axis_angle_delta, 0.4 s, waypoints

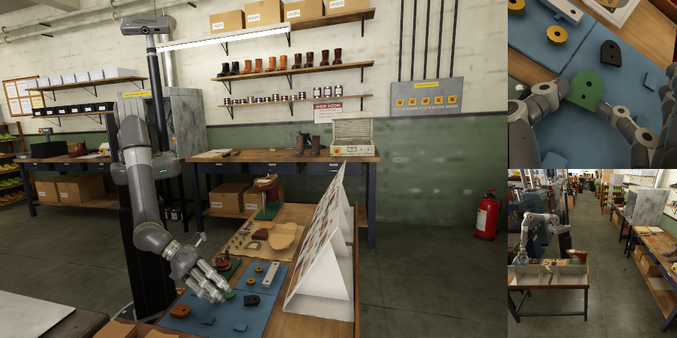R 737 114 843, 52 60 -61, 85 -40 35, 115, tips 0 -42 176, 30 97 175, 0 97 175, -30 16 175. Base. Camera 1471 -145 1367, -86 46 -21, 49 87 -7

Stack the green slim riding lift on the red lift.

position: -2.2 0.7 4.4; rotation: -0.92 0.14 0.38 0.2; gripper: 11.4; thumb: 0.0 0.1 0.0; index: 0.0 0.0 0.0; middle: 0.0 0.0 0.0; ring: 0.0 -0.7 -0.3
base: 0.0 0.0 0.0
